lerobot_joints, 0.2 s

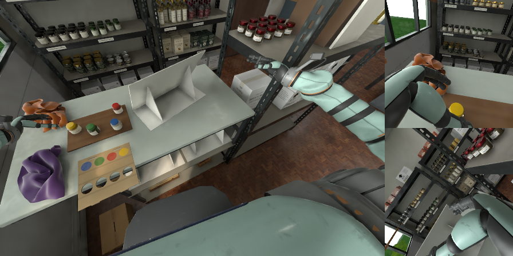R joints -11 74 15 112 -52 21 -139, 462 -374 339, 42 90 10, 89 -40 -22, 81, tips 13 -10 103, 18 89 104, 3 90 105. L joints 21 56 -6 84 75 -49 71, 582 428 148, 44 -61 -66, -79 -61 5, 70, tips 13 2 105, 18 -81 105, 4 -81 105. Torso joints 326. Base. Camera 88 -23 585, 54 -19 -82, -30 -95 2
{"right_j1.pos": -10.9, "right_j2.pos": 73.7, "right_j3.pos": 14.9, "right_j4.pos": 111.7, "right_j5.pos": -51.5, "right_j6.pos": 20.6, "right_j7.pos": -138.8, "right_grip.pos": 100, "right_thumb_x.pos": 12.6, "right_thumb_y.pos": -10.3, "right_thumb_z.pos": 103.3, "right_index_x.pos": 17.8, "right_index_y.pos": 89.0, "right_index_z.pos": 104.3, "right_middle_x.pos": 3.4, "right_middle_y.pos": 89.6, "right_middle_z.pos": 105.3, "left_j1.pos": 20.7, "left_j2.pos": 55.9, "left_j3.pos": -6.0, "left_j4.pos": 83.7, "left_j5.pos": 74.6, "left_j6.pos": -49.0, "left_j7.pos": 71.2, "left_grip.pos": 87, "left_thumb_x.pos": 12.9, "left_thumb_y.pos": 1.8, "left_thumb_z.pos": 104.7, "left_index_x.pos": 17.8, "left_index_y.pos": -80.5, "left_index_z.pos": 105.5, "left_middle_x.pos": 3.5, "left_middle_y.pos": -80.8, "left_middle_z.pos": 105.3, "t1.pos": 325.8, "forward.pos": 0.0, "left.pos": 0.0, "turn_left.pos": 0.0}

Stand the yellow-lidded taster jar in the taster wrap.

{"right_j1.pos": -11.0, "right_j2.pos": 73.6, "right_j3.pos": 15.0, "right_j4.pos": 111.7, "right_j5.pos": -51.5, "right_j6.pos": 20.7, "right_j7.pos": -138.9, "right_grip.pos": 100, "right_thumb_x.pos": 12.6, "right_thumb_y.pos": -10.3, "right_thumb_z.pos": 103.3, "right_index_x.pos": 17.8, "right_index_y.pos": 89.0, "right_index_z.pos": 104.3, "right_middle_x.pos": 3.4, "right_middle_y.pos": 89.6, "right_middle_z.pos": 105.3, "left_j1.pos": 26.1, "left_j2.pos": 54.5, "left_j3.pos": -10.0, "left_j4.pos": 75.2, "left_j5.pos": 74.0, "left_j6.pos": -49.7, "left_j7.pos": 63.8, "left_grip.pos": 87, "left_thumb_x.pos": 12.9, "left_thumb_y.pos": 2.3, "left_thumb_z.pos": 104.1, "left_index_x.pos": 17.7, "left_index_y.pos": -80.7, "left_index_z.pos": 105.4, "left_middle_x.pos": 3.5, "left_middle_y.pos": -80.6, "left_middle_z.pos": 104.8, "t1.pos": 325.7, "forward.pos": 0.0, "left.pos": -0.1, "turn_left.pos": 0.0}
